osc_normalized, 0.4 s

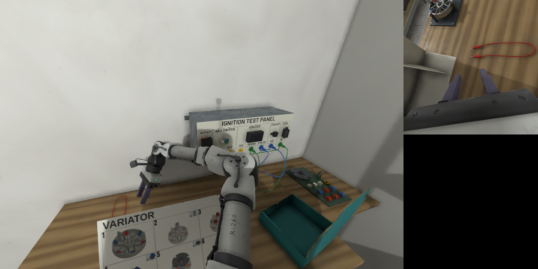R 699 225 145, -42 40 -82, 80 59 -12, 43. Base. Camera 262 -6 632, 91 -6 -41, -7 -100 0

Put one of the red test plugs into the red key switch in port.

[-0.113, 0.291, -0.349, 0.085, 0.008, 0.603, 0.22, 0.000, 0.000, 0.000]
